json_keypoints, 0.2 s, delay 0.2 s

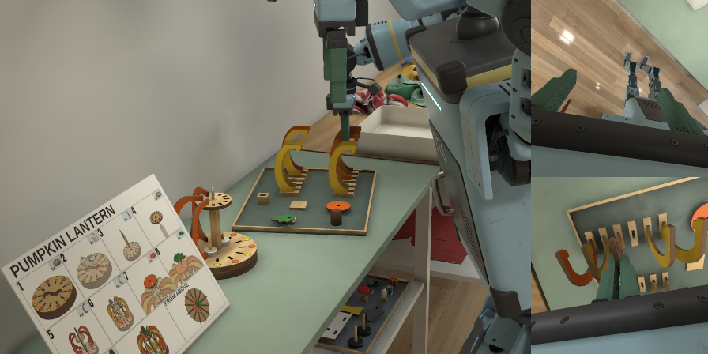R 223 -635 141, -2 0 -100, 19 98 0, 4. L 323 288 531, 0 0 -100, 0 -100 0, 110. Base. Camera 407 1362 812, 1 -93 -36, -100 0 -5
{"right": {"points": [225.4, -635.7, 260.8, 220.9, -647.3, 140.8, 225.6, -623.3, 140.8]}, "left": {"points": [322.2, 287.6, 650.7, 322.5, 222.8, 530.6, 322.6, 352.8, 530.8]}, "base": [0.0, 0.0, 0.000]}

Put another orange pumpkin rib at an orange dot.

{"right": {"points": [225.5, -635.7, 281.3, 221.3, -645.4, 161.3, 225.4, -625.4, 161.3]}, "base": [-0.1, -0.1, 0.000]}
